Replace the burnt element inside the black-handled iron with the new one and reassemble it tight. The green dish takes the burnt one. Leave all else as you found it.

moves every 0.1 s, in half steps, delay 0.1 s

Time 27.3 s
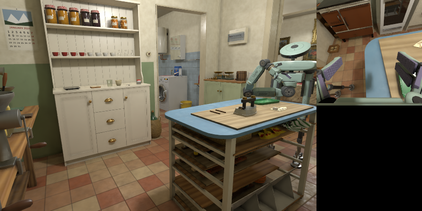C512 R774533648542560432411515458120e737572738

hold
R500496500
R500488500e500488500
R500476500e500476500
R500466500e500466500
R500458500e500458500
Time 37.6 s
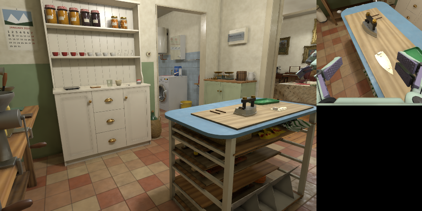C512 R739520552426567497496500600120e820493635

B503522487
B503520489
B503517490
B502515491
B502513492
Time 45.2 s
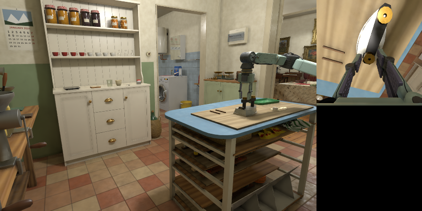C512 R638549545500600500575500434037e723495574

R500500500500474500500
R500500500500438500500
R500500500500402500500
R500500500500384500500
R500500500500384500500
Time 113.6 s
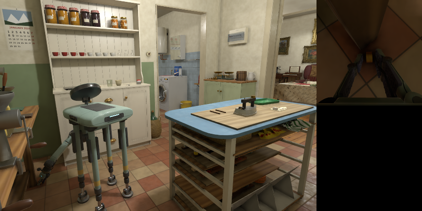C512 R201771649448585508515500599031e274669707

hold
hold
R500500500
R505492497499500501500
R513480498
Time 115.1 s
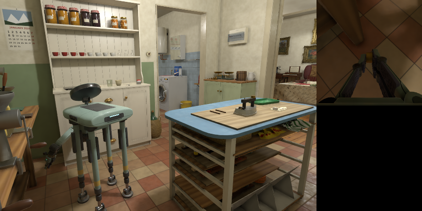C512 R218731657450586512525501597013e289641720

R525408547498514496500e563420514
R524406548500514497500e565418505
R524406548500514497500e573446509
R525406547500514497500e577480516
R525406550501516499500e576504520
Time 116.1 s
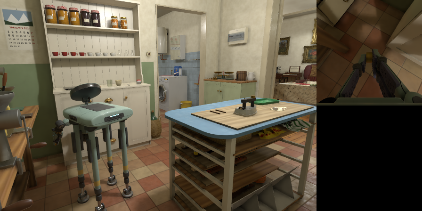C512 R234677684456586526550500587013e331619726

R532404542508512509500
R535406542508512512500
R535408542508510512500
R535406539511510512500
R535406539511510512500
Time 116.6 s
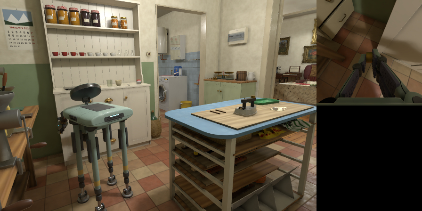C512 R243653694451579536558499582013e346614723

R536406540509510514500
R536408540509510514500
R535408539509508514500
R527428530508506512500
R520452520505504510500
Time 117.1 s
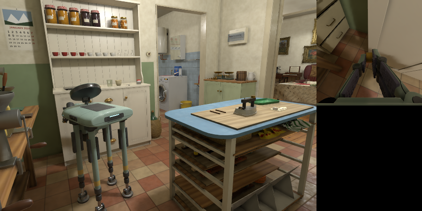C512 R254627705444568547565500576013e364612717

R509476511
R502492504501502501500
hold
hold
hold
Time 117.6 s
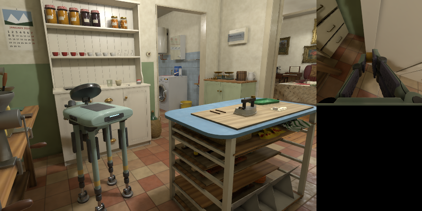C512 R255624706444567549566500575013e365612716

R500498500
R500492500e496494504
R500484500e495486503
R500478500e499476501
R500472500e500472500
R501464499e500464500
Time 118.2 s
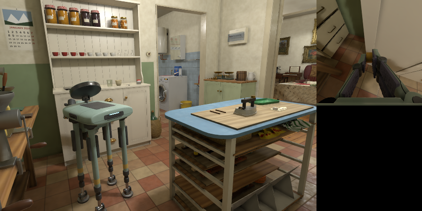C512 R255618706443567549566500575013e364608717

R501462499e500460500
R500456500e500456500
R499450501e499452499
R500444500e497450497
R500448500e499452499
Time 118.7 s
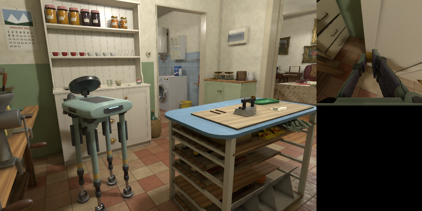C512 R255607706444567549566500575013e364598717

R500452500e500454500
R500458500e500456500
R500454500e500456500
R500454500e500456500
R500456500e500456500
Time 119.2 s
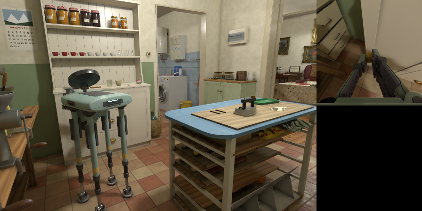C512 R255593706444567549566500575013e364583716

R500456500e500454500
R500456500e500456500
R500458500e500456500
R500458500e500456500
R500456500e500456500
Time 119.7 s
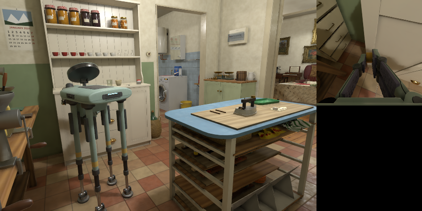C512 R255582706444567549566500575013e364573716

R500452500e500454500
R500454500e500454500
R500456500e500456500
R500456500e500456500
R500456500e500456500
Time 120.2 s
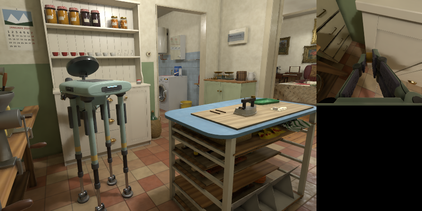C512 R255568706444567549566500575013e364558716

R500458500e500458500
R500456500e500458500
R501460501e500458500
R500456500e500456500
R500454500e500456500
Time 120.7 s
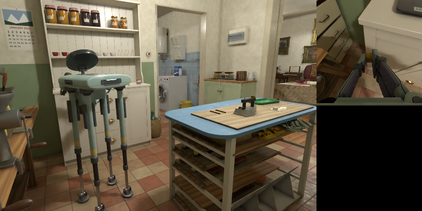C512 R255556706444567549566500575013e364546716

R500454500e500454500
R500458500e500456500
R500456500e500456500
R501456499e500456500
R500456500e500456500
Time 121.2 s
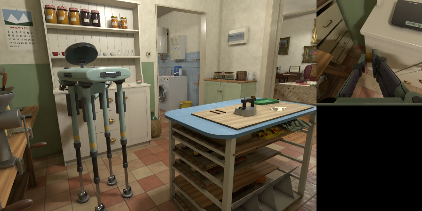C512 R255544706444567549566500575013e364534716

R500454500e500454500
R500456500e500456500
R500458500e500456500
R500458500e500456500
R500458500e500458500
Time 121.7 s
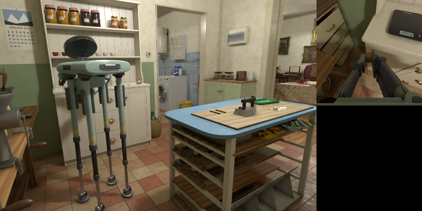C512 R255533706444567549566500575013e364524716

R500464500e500460500
R500470500e501464501
R500476500e501474501
R500484500e500484500
R500490500e500490500
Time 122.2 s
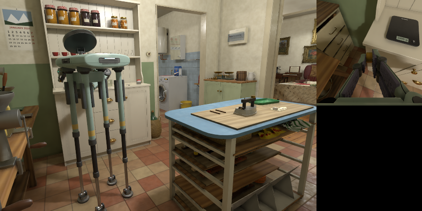C512 R255525706443567549566500575013e364513717

hold
hold
hold
R500492500
R500480500e500482500
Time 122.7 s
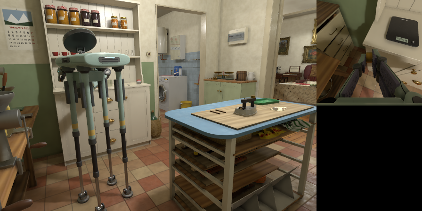C512 R255524706443567549566500575013e364513717

R500466500e500464500
R501454499e500454500
R501446499e499452499
R500446500e499452499
R500452500e499454499
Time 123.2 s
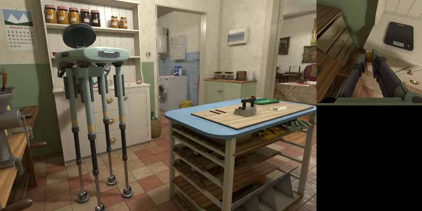C512 R255511706444567549566500575013e364501716

R500456500e500456500
R500458500e500458500
R500462500e500460500
R500472500e501464501
hold
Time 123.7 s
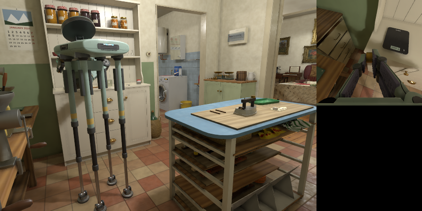C512 R255501706444567549566500575013e364490717

hold
hold
hold
hold
R500498500
B497500499
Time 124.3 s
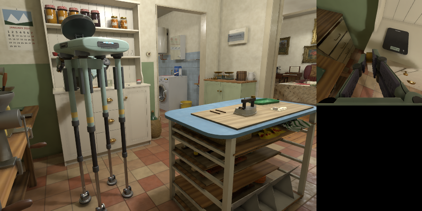C512 R255500706444567549566500575013e364489717

B493501499
B488502498
B483502497
B478503496
B473504495
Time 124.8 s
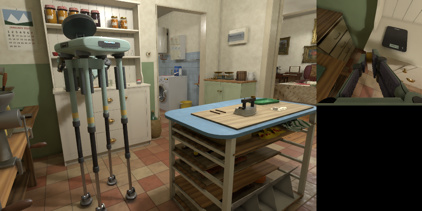C512 R261500702444567549566500575013e370489711

B469504494
B465504493
B460505492
B455506491
B452507491
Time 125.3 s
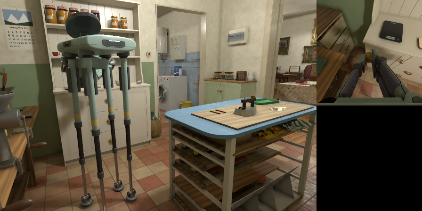C512 R277500689445567551568500573013e387489696

B449507490
B446507489
B443508489
B440509488
B436509487
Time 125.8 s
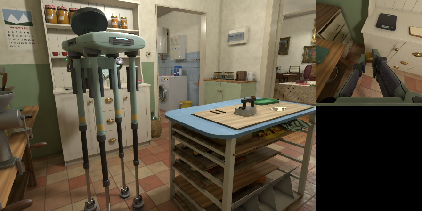C512 R298500672447567553571500570013e406489677

B433509487
B432509487
B431510487
B430510487
B428510486
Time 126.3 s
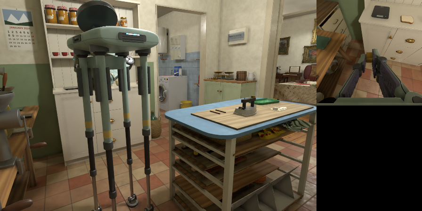C512 R329501644450567556575500566013e439489640

B428510486
B428510486
B428510486
B428510486
B427510486
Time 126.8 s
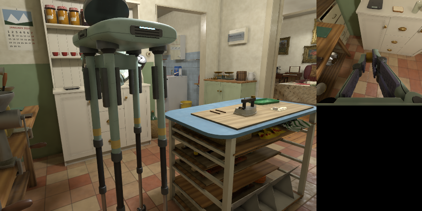C512 R357500616453566558578500562013e467489606

B427510485
B430510486
B431510487
B435509488
B435509487
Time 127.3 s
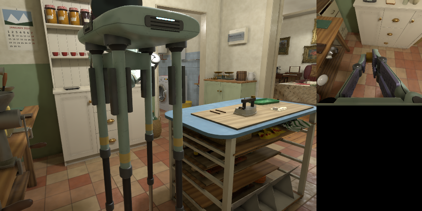C512 R383500587456567561581500558013e492489572

B438509487
B442508489
B443507489
B448507490
B451507490
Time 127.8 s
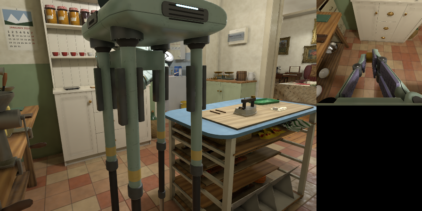C512 R404500562459566563584500554013e512489542

B454506491
B458505492
B463505493
B467505494
B472504495
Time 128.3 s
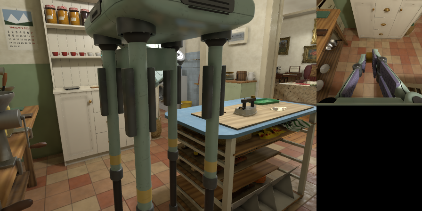C512 R417500544461566564585500552013e525489521

B476503495
B481502496
B486502497
B491501498
hold
